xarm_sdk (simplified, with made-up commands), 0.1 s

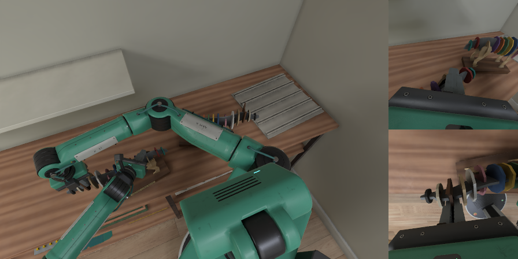R 621 127 243, 1 0 -100, -40 -92 0, 5. L 538 -110 213, 32 -85 -41, -93 -36 1, 0. Base. Camera 102 73 994, 34 -43 -83, -82 -57 -4
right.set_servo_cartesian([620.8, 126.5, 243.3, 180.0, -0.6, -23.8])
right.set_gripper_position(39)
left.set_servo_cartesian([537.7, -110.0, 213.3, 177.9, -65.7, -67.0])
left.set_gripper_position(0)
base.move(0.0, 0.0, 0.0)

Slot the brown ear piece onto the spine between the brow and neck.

right.set_servo_cartesian([620.9, 125.9, 238.3, 179.7, -0.3, -23.8])
right.set_gripper_position(0)
left.set_servo_cartesian([538.5, -109.3, 209.7, 178.1, -65.0, -67.0])
left.set_gripper_position(4)
